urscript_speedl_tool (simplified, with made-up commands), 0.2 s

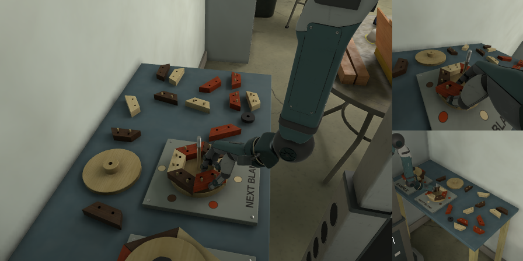R 24 564 462, -48 85 -22, -43 -1 90, 17, tips 15 25 124, 15 68 125, 6 45 63. Base. Camera 631, -1 66 75, 100 1 0

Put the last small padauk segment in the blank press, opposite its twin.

speedl(in_tool([-0.012, 0.008, 0.022, 0.00, 0.00, 0.00]), a=5)
rq_move(250)
set_thumb([0.000, 0.000, 0.000])
set_index([0.000, 0.000, 0.000])
set_middle([0.000, 0.000, 0.000])
set_base([0.000, 0.000, 0.00])
